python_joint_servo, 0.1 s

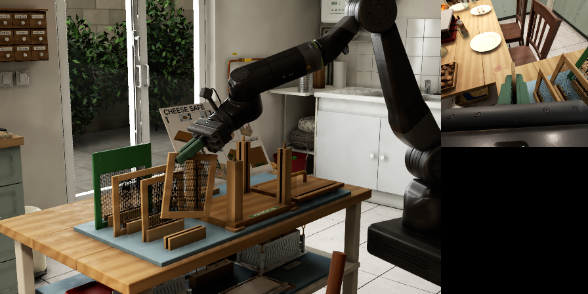R joints -71 34 76 58 24 112, 244 656 229, -6 86 -51, 100 7 0, 5. Torso joints 461. Base. Camera -988 1237 535, 85 -48 -20, -49 -87 0
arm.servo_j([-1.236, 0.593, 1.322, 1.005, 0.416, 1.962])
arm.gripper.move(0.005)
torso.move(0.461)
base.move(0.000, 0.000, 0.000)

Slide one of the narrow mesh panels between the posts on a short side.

arm.servo_j([-1.250, 0.526, 1.415, 1.156, 0.243, 1.893])
arm.gripper.move(0.000)
